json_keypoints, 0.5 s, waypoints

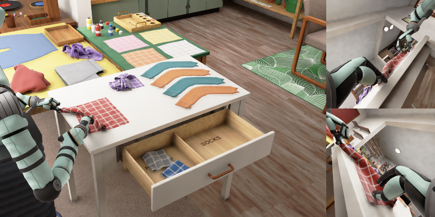R 411 -24 871, 45 46 -76, 54 54 64, 20, tips 12 24 104, 17 56 105, 3 57 105. L 341 190 861, 62 -45 -64, -52 38 -76, 0, tips 7 -43 102, 16 -32 101, 5 -38 57. Base. Camera -34 -1321 1853, 46 70 -55, 84 -54 2
{"right": {"points": [356.6, -78.4, 962.7, 400.4, -34.4, 858.1, 421.9, -12.7, 883.8], "thumb": [12.1, 24.1, 104.1], "index": [17.5, 56.5, 105.1], "middle": [3.4, 56.8, 104.9]}, "left": {"points": [266.4, 243.4, 938.7, 335.6, 193.6, 853.7, 346.0, 186.0, 869.0], "thumb": [7.2, -43.5, 102.1], "index": [15.9, -31.9, 101.2], "middle": [5.1, -38.0, 56.9]}, "base": [0.0, 0.0, 0.000]}

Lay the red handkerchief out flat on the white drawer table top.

{"right": {"points": [332.9, -91.2, 962.2, 374.5, -49.3, 855.0, 400.2, -23.4, 885.8], "thumb": [12.7, 16.9, 105.2], "index": [17.5, 56.7, 105.1], "middle": [3.5, 57.3, 105.1]}, "left": {"points": [266.3, 243.3, 938.8, 335.6, 193.6, 853.8, 346.0, 186.0, 869.1], "thumb": [13.0, -51.5, 100.0], "index": [17.8, -28.7, 99.7], "middle": [5.1, -36.2, 57.1]}, "base": [0.0, -0.2, 0.000]}
